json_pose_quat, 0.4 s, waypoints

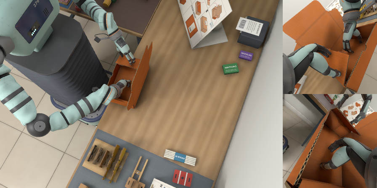R 427 -29 15, 0 0 -100, 18 98 0, 50, tips 13 9 105, 17 72 106, 3 71 105. L 398 97 102, 17 -17 -97, -92 32 -22, 60, tips 12 -2 105, 18 -75 105, 3 -74 105. Base. Camera 808 -355 1212, -23 27 -94, 90 43 -9
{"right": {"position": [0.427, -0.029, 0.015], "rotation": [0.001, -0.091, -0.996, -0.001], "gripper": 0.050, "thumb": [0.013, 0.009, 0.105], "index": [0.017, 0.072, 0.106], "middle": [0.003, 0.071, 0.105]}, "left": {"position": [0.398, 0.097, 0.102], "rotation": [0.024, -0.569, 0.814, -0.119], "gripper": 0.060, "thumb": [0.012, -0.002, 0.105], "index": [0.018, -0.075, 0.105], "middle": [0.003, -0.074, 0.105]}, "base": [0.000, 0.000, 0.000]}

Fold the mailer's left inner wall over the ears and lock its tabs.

{"right": {"position": [0.426, -0.030, 0.009], "gripper": 0.052, "thumb": [0.012, 0.008, 0.105], "index": [0.017, 0.073, 0.106], "middle": [0.003, 0.070, 0.105]}, "left": {"position": [0.403, 0.103, 0.099], "rotation": [0.025, -0.453, 0.882, -0.124], "gripper": 0.049, "thumb": [0.012, -0.009, 0.105], "index": [0.018, -0.070, 0.105], "middle": [0.003, -0.070, 0.105]}}
